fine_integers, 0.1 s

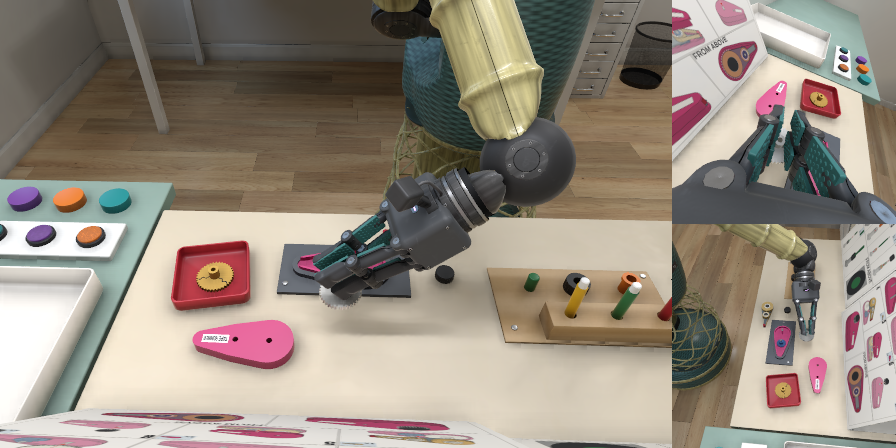R 815 -242 894, 23 -77 -60, -96 -29 0, 12. Camera 1164 -184 1311, -71 -12 -69, -17 99 -1
81498,-24233,89404,19330,-14384,9747,1214

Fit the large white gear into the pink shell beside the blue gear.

76315,-23027,90476,18258,-15219,9217,0
